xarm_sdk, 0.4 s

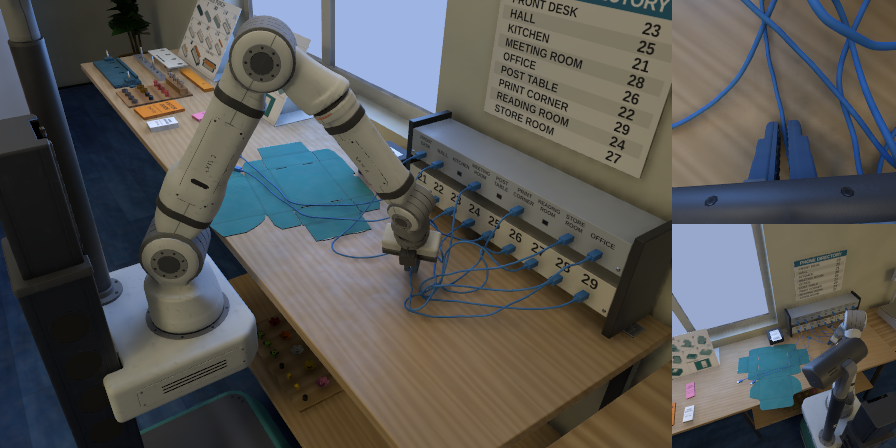R 505 -160 17, 32 28 -91, 65 -76 -1, 7. Base. Camera -147 -878 745, 45 71 -55, 84 -54 0
arm.set_servo_cartesian([505.4, -160.1, 17.4, -179.4, -24.9, 39.9])
arm.set_gripper_position(53)
base.move(0.0, 0.0, 0.0)

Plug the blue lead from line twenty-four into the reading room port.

arm.set_servo_cartesian([497.6, -164.9, 19.6, -179.3, -24.9, 39.9])
arm.set_gripper_position(0)
base.move(-0.1, 0.0, 0.0)
